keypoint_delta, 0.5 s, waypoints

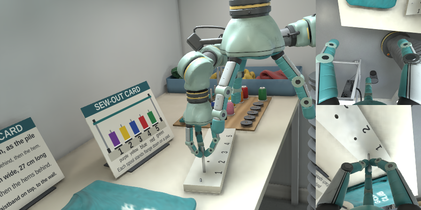R 79 418 878, 0 100 -3, 9 -3 -100, 3, tips 0 -7 146, 9 6 146, -9 5 146. L 135 185 523, 0 100 0, -13 0 99, 142, tips 0 82 147, 71 -41 147, -71 -41 147. Camera 506, -3 29 96, 99 11 0

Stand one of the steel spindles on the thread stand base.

R500504501501499496501500505t500506497i490496495m510496495 L500500500500500500500500500
